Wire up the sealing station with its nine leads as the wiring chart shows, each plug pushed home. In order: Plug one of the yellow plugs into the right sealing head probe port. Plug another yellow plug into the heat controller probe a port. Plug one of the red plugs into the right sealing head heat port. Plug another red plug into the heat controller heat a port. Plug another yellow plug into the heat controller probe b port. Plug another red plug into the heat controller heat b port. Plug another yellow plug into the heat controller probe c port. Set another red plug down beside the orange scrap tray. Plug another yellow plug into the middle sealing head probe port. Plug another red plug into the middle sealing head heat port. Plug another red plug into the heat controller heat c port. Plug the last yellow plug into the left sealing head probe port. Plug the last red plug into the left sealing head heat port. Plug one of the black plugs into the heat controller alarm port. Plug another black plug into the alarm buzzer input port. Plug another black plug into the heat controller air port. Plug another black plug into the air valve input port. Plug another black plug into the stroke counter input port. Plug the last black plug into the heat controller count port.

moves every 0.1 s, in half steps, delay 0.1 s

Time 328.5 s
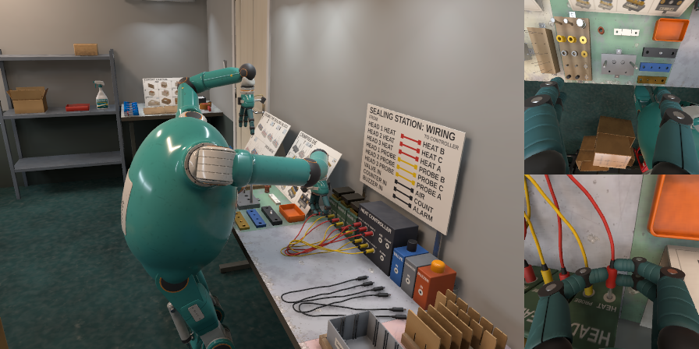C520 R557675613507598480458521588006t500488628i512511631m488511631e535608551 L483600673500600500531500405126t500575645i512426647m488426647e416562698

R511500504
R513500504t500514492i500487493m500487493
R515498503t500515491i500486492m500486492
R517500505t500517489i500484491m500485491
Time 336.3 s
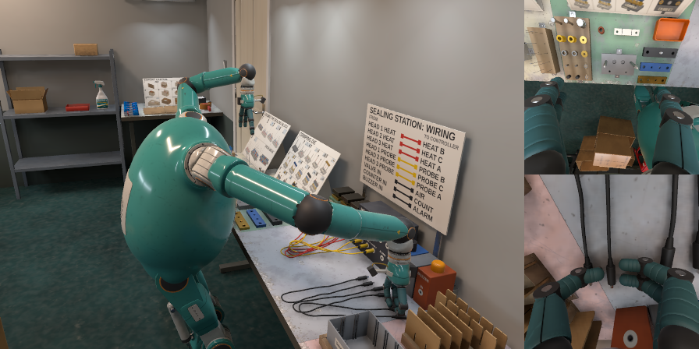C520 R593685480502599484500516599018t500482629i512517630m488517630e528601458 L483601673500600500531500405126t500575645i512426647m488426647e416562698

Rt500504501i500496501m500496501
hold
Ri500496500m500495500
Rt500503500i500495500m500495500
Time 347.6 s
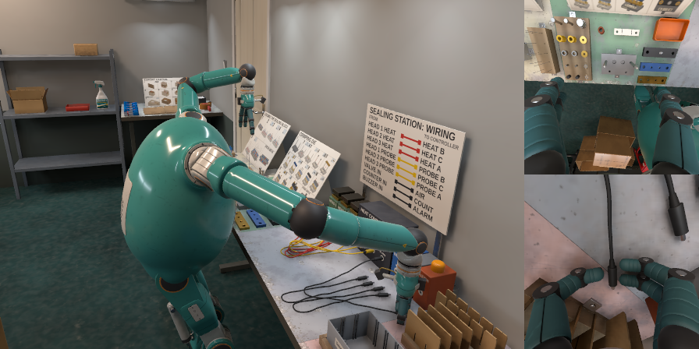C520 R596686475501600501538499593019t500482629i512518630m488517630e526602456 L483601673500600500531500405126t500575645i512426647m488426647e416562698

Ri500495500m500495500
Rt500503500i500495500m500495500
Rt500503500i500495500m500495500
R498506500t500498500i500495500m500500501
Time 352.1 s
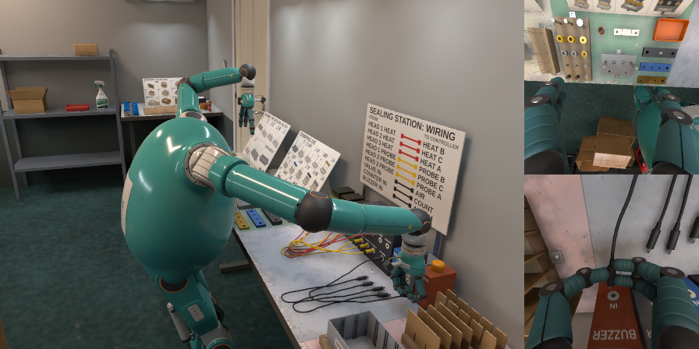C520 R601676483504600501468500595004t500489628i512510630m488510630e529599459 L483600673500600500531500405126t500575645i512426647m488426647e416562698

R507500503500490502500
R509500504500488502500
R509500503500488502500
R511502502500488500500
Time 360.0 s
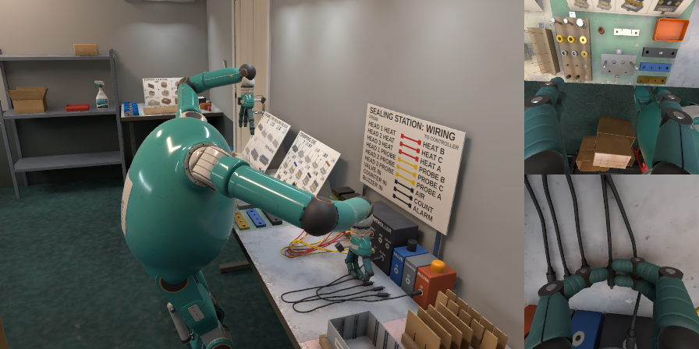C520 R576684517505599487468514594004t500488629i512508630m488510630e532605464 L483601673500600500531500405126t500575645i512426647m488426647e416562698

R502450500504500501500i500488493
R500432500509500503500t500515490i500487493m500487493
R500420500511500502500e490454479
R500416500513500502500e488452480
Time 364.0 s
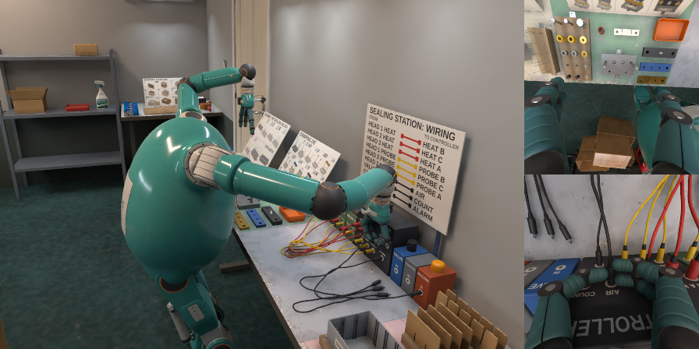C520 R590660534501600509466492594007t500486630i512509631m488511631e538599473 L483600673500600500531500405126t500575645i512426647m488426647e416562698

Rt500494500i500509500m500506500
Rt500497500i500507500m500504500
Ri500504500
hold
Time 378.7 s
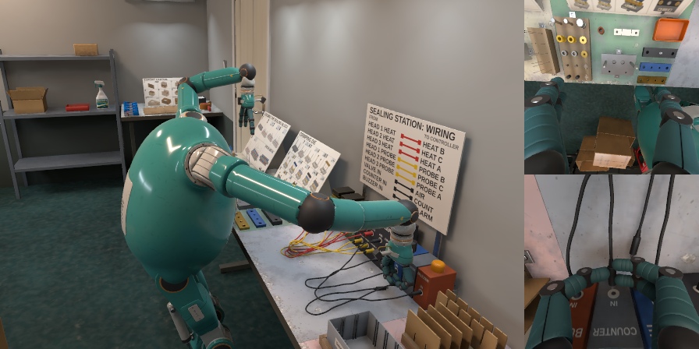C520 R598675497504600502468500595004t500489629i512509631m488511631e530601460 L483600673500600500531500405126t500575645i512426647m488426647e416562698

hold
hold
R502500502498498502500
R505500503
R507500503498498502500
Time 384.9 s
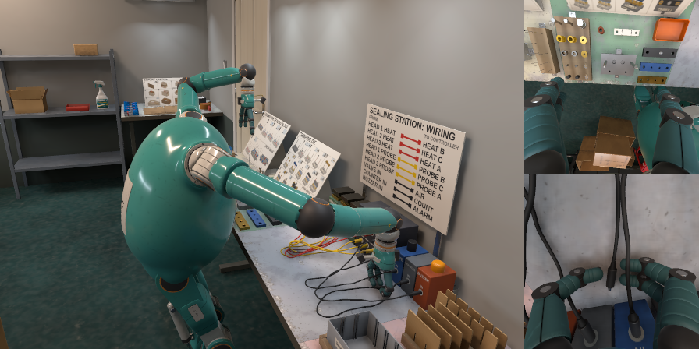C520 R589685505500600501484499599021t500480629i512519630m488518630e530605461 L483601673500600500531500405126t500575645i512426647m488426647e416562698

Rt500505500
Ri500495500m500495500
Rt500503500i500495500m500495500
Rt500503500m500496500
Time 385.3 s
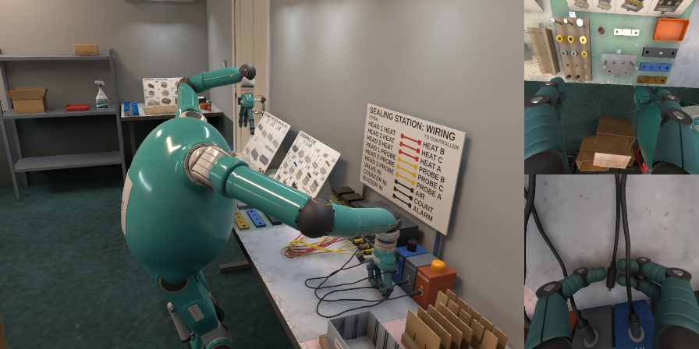C520 R589685505500600501484499599012t500485629i512514630m488514630e530605461 L483601673500600500531500405126t500575645i512426647m488426647e416562698

R500502500i500496500m500496500
Rt500498500i500496500m500496500
Rt500505497i500495498m500495498
Rt500512493i500490495m500490495
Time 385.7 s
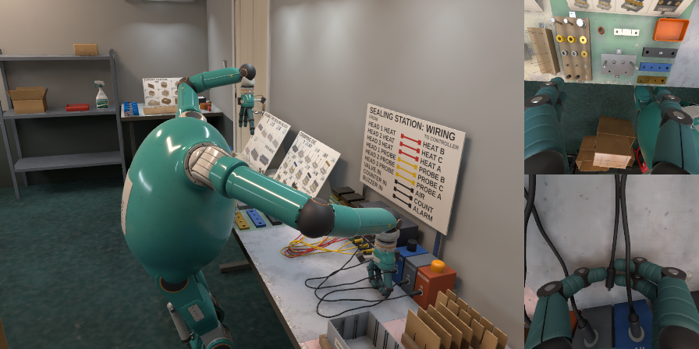C520 R589685505500600501484499599008t500485629i512511630m488510630e530605461 L483601673500600500531500405126t500575645i512426647m488426647e416562698

Rt500518489i500487492m500487492
R500500500500500500500i500487492m500486492
R498496498500502500500t500516490
R494492499i500487492
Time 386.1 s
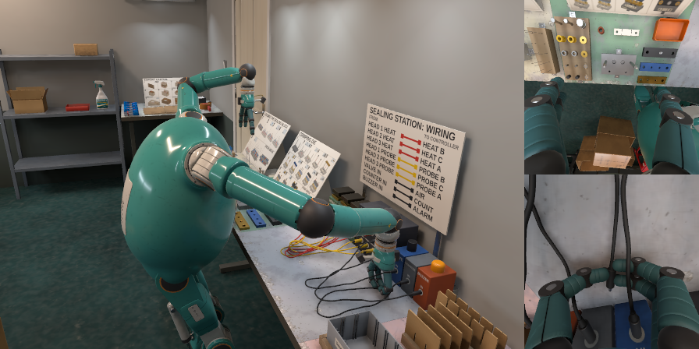C520 R588685505500600501485499599004t500488628i512509630m488509630e530605461 L483600673500600500531500405126t500575645i512426647m488426647e416562698

R484492493500504500500
R475496486500508500500t500516489i500486492
R468498481500508500500
R469500483500508500500
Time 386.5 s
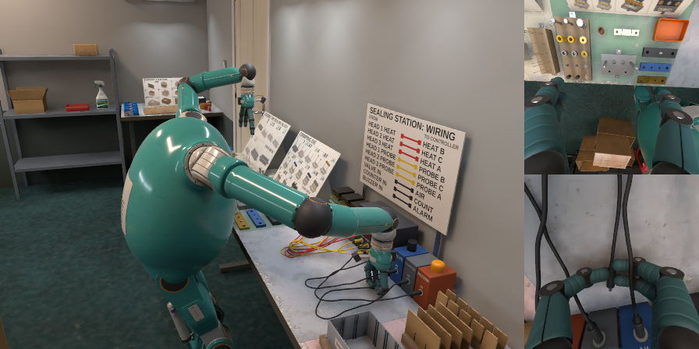C520 R584684503501600501489499599003t500489628i512509630m488509630e528603458 L483600673500600500531500405126t500575645i512426647m488426647e416562698

R477504488500506500500
R488508492500504502500
R495506497t500510493i500492495m500491494
R498504498500502500500t500498499i500504499m500503498
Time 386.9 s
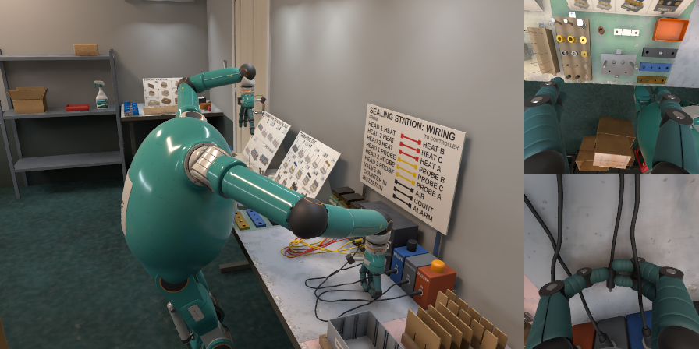C520 R580685500500600501493499600003t500489628i512509630m488509630e525601454 L483600673500600500531500405126t500575645i512426647m488426647e416562698

Rt500490501i500512501m500511500
Rt500488502i500513502m500512501
R500500500
Rt500496501
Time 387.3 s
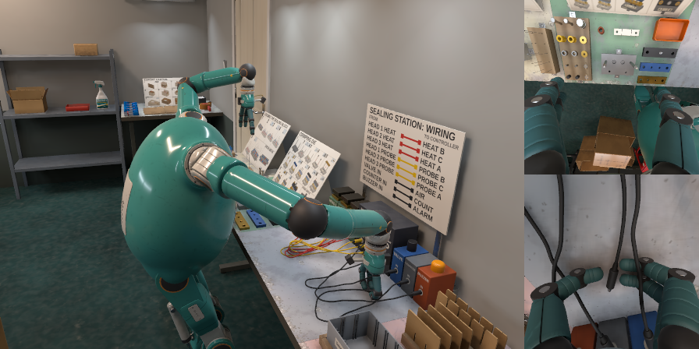C520 R580685500501600501494499600023t500479629i512519630m488519630e524601454 L483600673500600500531500405126t500575645i512426647m488426647e416562698

Rt500498500i500501500m500501500
Rt500499500
hold
Rt500501500
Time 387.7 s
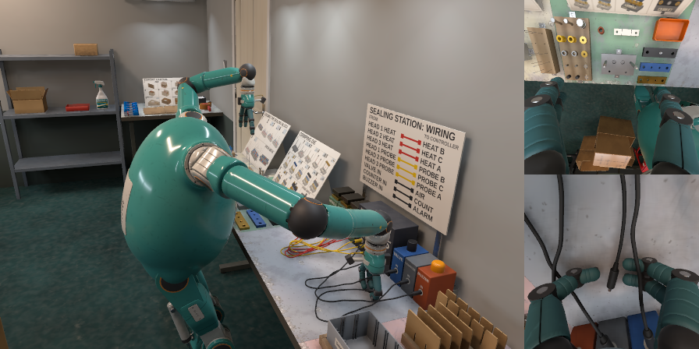C520 R580685500501600501493499600028t500476630i512522631m488522631e524601454 L483600673500600500531500405126t500575645i512426647m488426647e416562698

R500492500
R499484504500498500500
R497480519
R492482536500498500500
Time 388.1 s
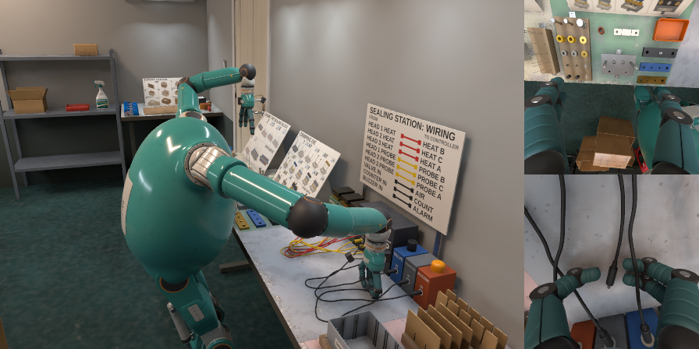C520 R580683501501600501493499600027t500477630i512522631m488522631e524601454 L483600673500600500531500405126t500575645i512426647m488426647e416562698

R491478540500496500500
R494470534t500504500i500496500m500496500
R497458517500496500500t500504499i500496499m500497499
R500452500t500502500i500497500m500497500
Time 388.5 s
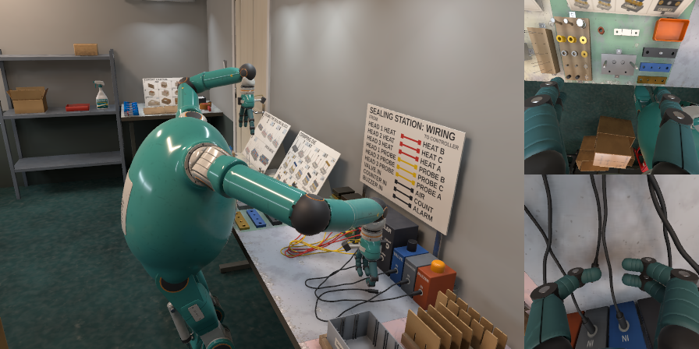C520 R578677508501600501491499600023t500479629i512520631m488520631e526600455 L483600673500600500531500405126t500575645i512426647m488426647e416562698

R506464477500498502500t500504498i500496499m500496499
R511482461500498502500t500509495i500492496m500492496
R512492463t500500499i500499500m500499500
R508496476500498500500t500497502i500502501
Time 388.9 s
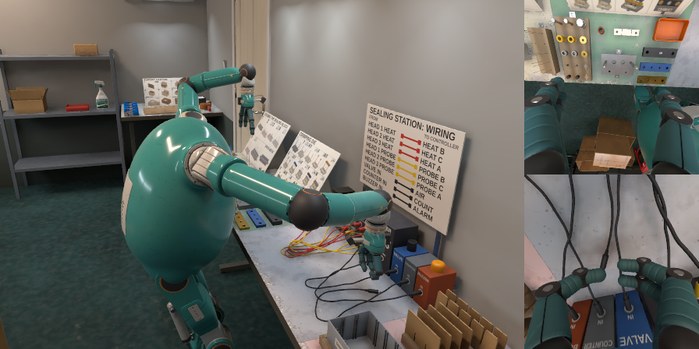C520 R580671503500600501489499599011t500486626i512514628m488514628e525596453 L483600673500600500531500405126t500575645i512426647m488426647e416562698

R504500489m500504502
R501500496m500502501
hold
R500500500
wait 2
R501502492500506500500
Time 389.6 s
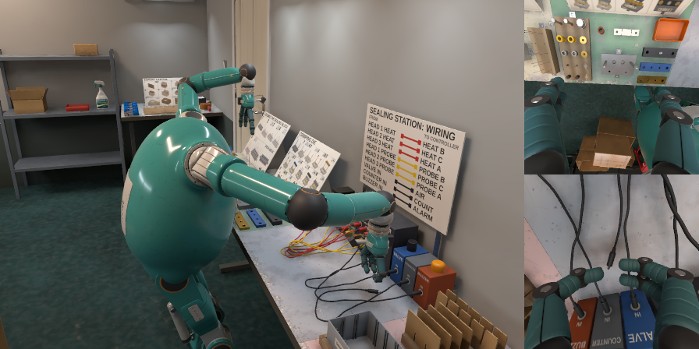C520 R581670500500600501488500599018t500481629i512517630m488517630e524595452 L483600673500600500531500405126t500575645i512426647m488426647e416562698

R499506484500512500500
R499520484500520500500
R500536490500526498500
R501544496500528498500
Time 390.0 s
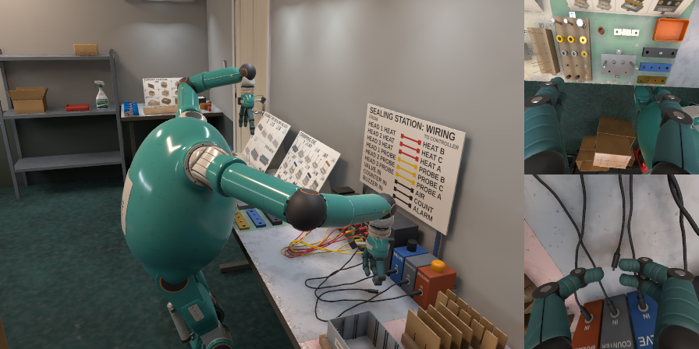C520 R581672498500600501496499600018t500481629i512517630m488517630e523595452 L483600673500600500531500405126t500575645i512426647m488426647e416562698

R502542502500526500500
R502536512500522500500
R504532520500516500500e513516514
R503528516e510512512
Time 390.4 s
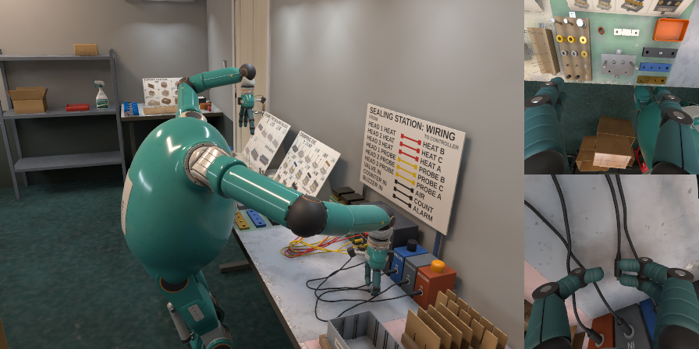C520 R581681499501600501516499599018t500481629i512517630m488517630e524600453 L483600673500600500531500405126t500575645i512426647m488426647e416562698

R501522506500502500500
R500512500
Rm500501501
hold
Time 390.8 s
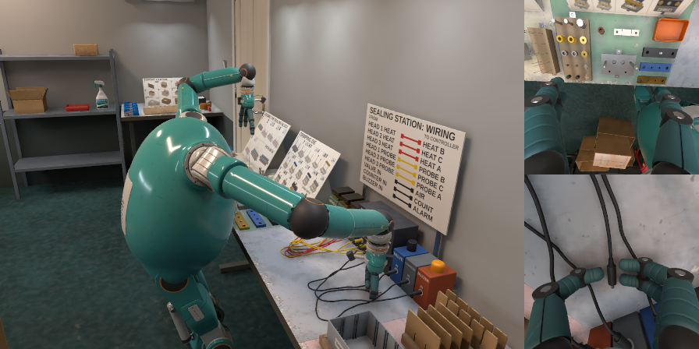C520 R582685501501600501519499598018t500481629i512517630m488517630e525602455 L483600673500600500531500405126t500575645i512426647m488426647e416562698

hold
Rt500505500i500496500m500495500
hold
Ri500496500m500495500
Rt500503500i500496500m500495500
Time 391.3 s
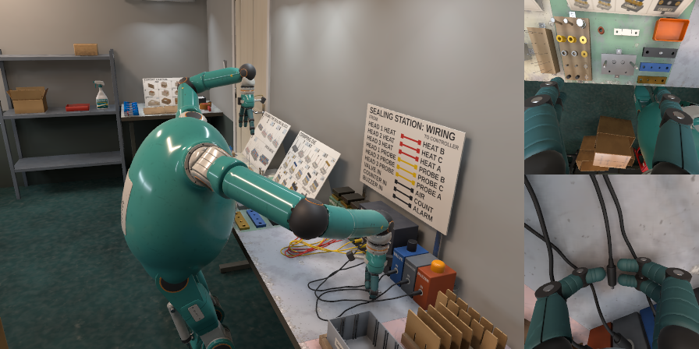C520 R582685501501600501519499598012t500485629i512514630m488514630e525602455 L483601673500600500531500405126t500575645i512426647m488426647e416562698

Rt500503500i500496500
Rt500498500i500496500m500501500
Rt500503498i500497499m500497499
R500504498t500510494i500492496m500491496
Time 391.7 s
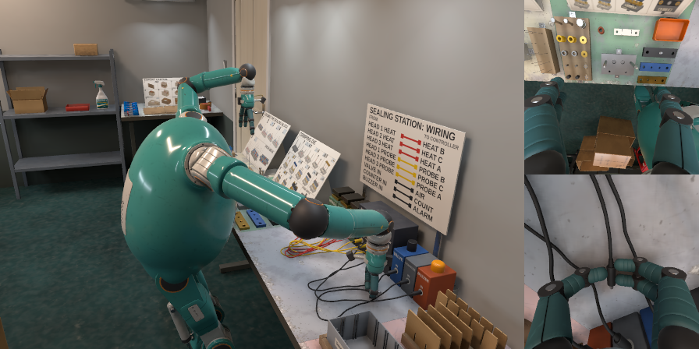C520 R582685501501600501519499598008t500486630i512511631m488512631e525602455 L483601673500600500531500405126t500575645i512426647m488426647e416562698

Rt500516489i500488492m500486492
Rt500517489i500486492m500486492
R500498500m500486492
R500488500500500500500
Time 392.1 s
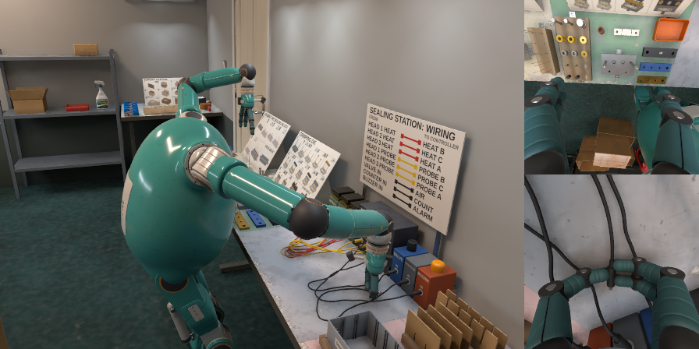C520 R582685501501600501519499598004t500489628i512510630m488510630e525602455 L483601673500600500531500405126t500575645i512426647m488426647e416562698

R500472500
R500456502i500486492
R500438502
R500424500
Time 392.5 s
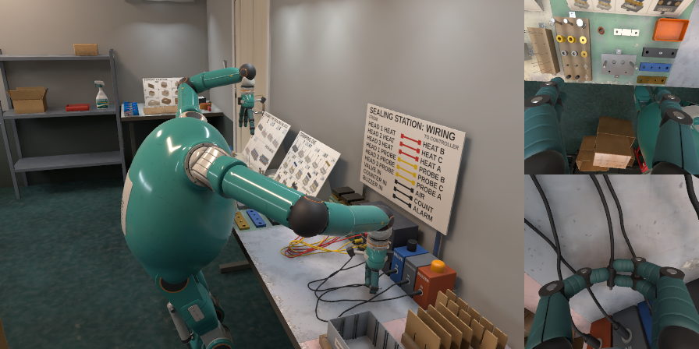C520 R581680501501600501519499598004t500489628i512510630m488510630e525599454 L483600673500600500531500405126t500575645i512426647m488426647e416562698

R498426500
R500434500
R500452500502496500500
R500466502506488499500
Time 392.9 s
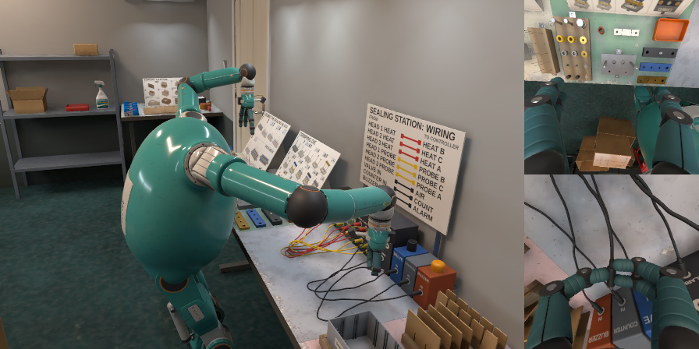C520 R581665501501600501519499598004t500489628i512510630m488510630e523593452 L483600673500600500531500405126t500575645i512426647m488426647e416562698

R500476502508478499500
R500480502508470499500
R501482504510468498500
R501482508512466498500
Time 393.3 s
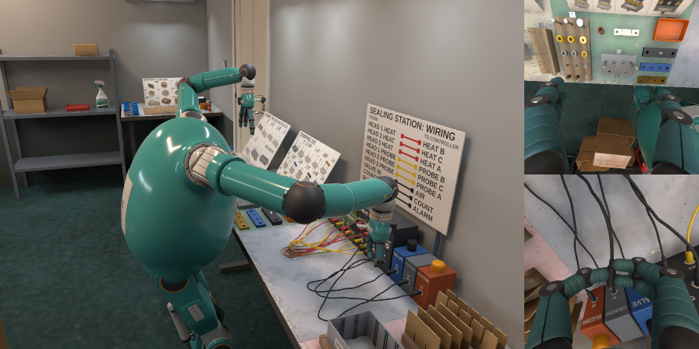C520 R582658501502600506504494600004t500489628i512510630m488510630e522590450 L483600673500600500531500405126t500575645i512426647m488426647e416562698

R502486512512466498500
R502490514510466500500
R505492517510470500500
R506494521508476501500e510500508
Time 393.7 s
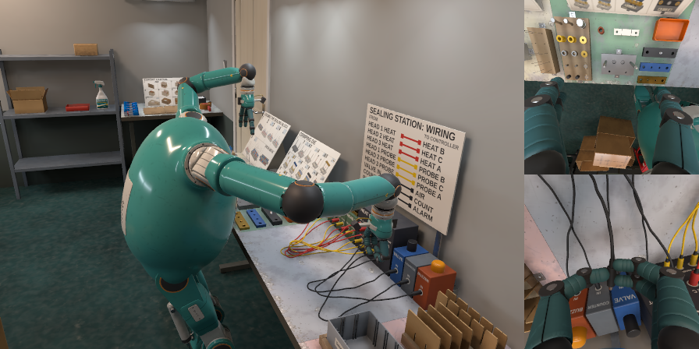C520 R582655503501599514479486597004t500489628i512510630m488510630e521589450 L483600673500600500531500405126t500575645i512426647m488426647e416562698

R506496531506484499500
R508498545
R511502561
R515510572
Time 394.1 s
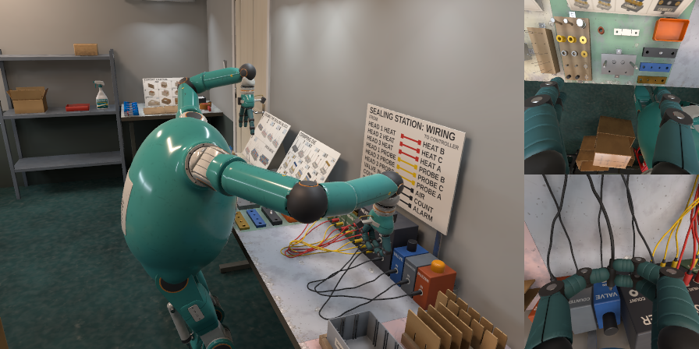C520 R583654510499598519467482593004t500489628i512510630m488510630e524591453 L483600673500600500531500405126t500575645i512426647m488426647e416562698

R518520564
R517534540
R517534515
R518518507
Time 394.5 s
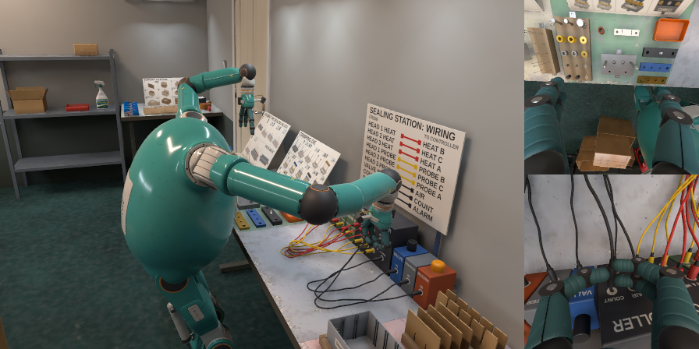C520 R587658523499598518467482593004t500489628i512510630m488510630e531596461 L483601673500600500531500405126t500575645i512426647m488426647e416562698

R515504503500500500500
hold
hold
hold
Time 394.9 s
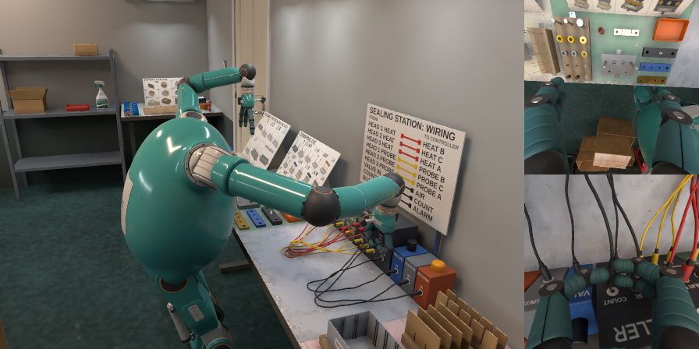C520 R589661524498598518468482593004t500489628i512510630m488510630e533598463 L483600673500600500531500405126t500575645i512426647m488426647e416562698

R502500502500496500500
R506500501498488502500
R509500503498486502500
R509500503
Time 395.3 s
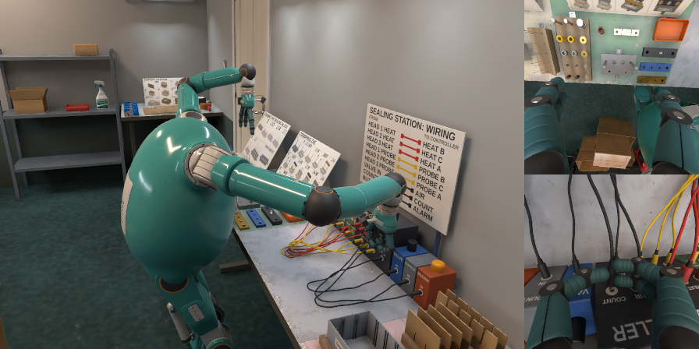C520 R590661524497598518463482591004t500489628i512510630m488510630e534598464 L483600673500600500531500405126t500575645i512426647m488426647e416562698

R509500503
R509500503
R511498504
R513498504
